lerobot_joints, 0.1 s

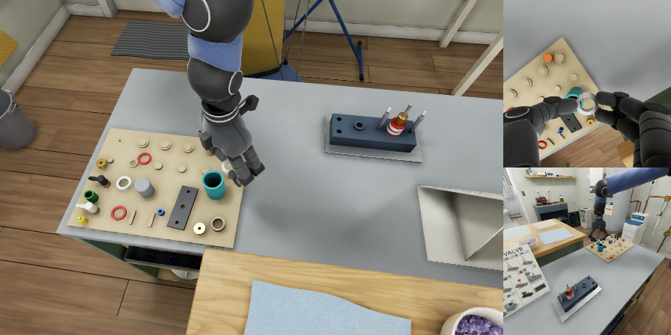R joints 106 36 -119 82 -73 15 105, 893 -330 140, 1 0 -100, 88 48 1, 26, tips 0 -26 159, 15 22 160, -15 23 160. Torso joints 674. Base. Camera 1214 -357 704, -47 11 -88, 26 96 -2
{"j1.pos": 105.8, "j2.pos": 36.5, "j3.pos": -118.5, "j4.pos": 81.6, "j5.pos": -72.7, "j6.pos": 14.6, "j7.pos": 105.5, "grip.pos": 17, "thumb_x.pos": 0.0, "thumb_y.pos": -26.5, "thumb_z.pos": 158.9, "index_x.pos": 15.2, "index_y.pos": 21.6, "index_z.pos": 160.1, "middle_x.pos": -15.2, "middle_y.pos": 23.4, "middle_z.pos": 160.2, "t1.pos": 673.8, "forward.pos": 0.0, "left.pos": 0.0, "turn_left.pos": 0.0}

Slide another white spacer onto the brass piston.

{"j1.pos": 106.6, "j2.pos": 34.6, "j3.pos": -118.9, "j4.pos": 82.8, "j5.pos": -72.1, "j6.pos": 15.3, "j7.pos": 99.5, "grip.pos": 8, "thumb_x.pos": 0.0, "thumb_y.pos": -21.9, "thumb_z.pos": 157.0, "index_x.pos": 15.2, "index_y.pos": 18.4, "index_z.pos": 158.7, "middle_x.pos": -15.2, "middle_y.pos": 19.1, "middle_z.pos": 158.4, "t1.pos": 673.3, "forward.pos": 0.0, "left.pos": 0.0, "turn_left.pos": 0.0}
